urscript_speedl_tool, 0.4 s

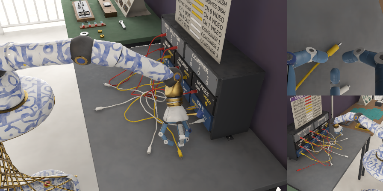R 121 773 714, 8 84 -54, -78 -29 -56, 29, tips 0 -22 133, 19 11 133, -20 11 133. Base. Camera 1628, 0 60 80, 100 1 0

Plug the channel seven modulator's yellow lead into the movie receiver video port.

speedl(in_tool([0.003, -0.010, 0.069, 0.02, 0.00, -0.03]), a=5)
rq_move(204)
set_thumb([0.000, 0.000, 0.000])
set_index([0.000, 0.000, 0.000])
set_middle([0.000, 0.000, 0.000])
set_base([0.000, 0.000, 0.000])
